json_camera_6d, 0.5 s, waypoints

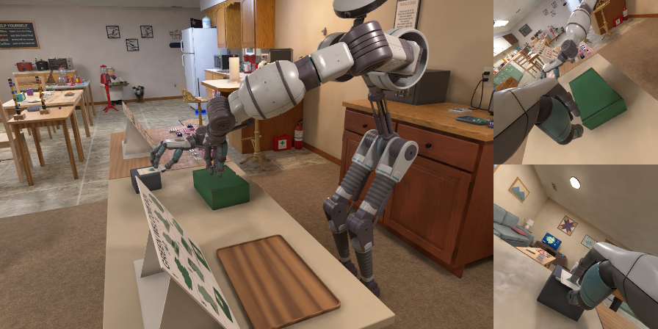R -391 6 1449, -55 83 -1, -70 -47 -54, 20, tips 22 35 153, 29 74 155, 6 77 155. L -105 21 1148, 1 94 34, 43 30 -85, 18, tips 21 -39 153, 30 -77 154, 6 -77 154. Base. Camera 586, -2 -94 -35
{"right": {"position": [-0.391, 0.006, 1.449], "rotation": [0.460, 0.291, -0.839, -0.696, -0.468, -0.544], "gripper": 0.020, "thumb": [0.022, 0.035, 0.153], "index": [0.029, 0.074, 0.155], "middle": [0.006, 0.077, 0.155]}, "left": {"position": [-0.105, 0.021, 1.148], "rotation": [0.901, -0.159, 0.403, 0.433, 0.302, -0.849], "gripper": 0.018, "thumb": [0.021, -0.039, 0.153], "index": [0.030, -0.077, 0.154], "middle": [0.006, -0.077, 0.154]}, "base": [0.000, 0.000, 0.000]}

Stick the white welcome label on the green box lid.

{"right": {"position": [-0.388, 0.003, 1.450], "rotation": [0.460, 0.290, -0.839, -0.696, -0.469, -0.544], "gripper": 0.003, "thumb": [0.021, 0.044, 0.153], "index": [0.029, 0.066, 0.155], "middle": [0.006, 0.068, 0.155]}, "left": {"position": [-0.105, 0.021, 1.148], "rotation": [0.901, -0.160, 0.403, 0.433, 0.301, -0.849], "gripper": 0.019, "thumb": [0.022, -0.038, 0.153], "index": [0.030, -0.078, 0.154], "middle": [0.006, -0.077, 0.154]}, "base": [0.000, 0.000, 0.000]}
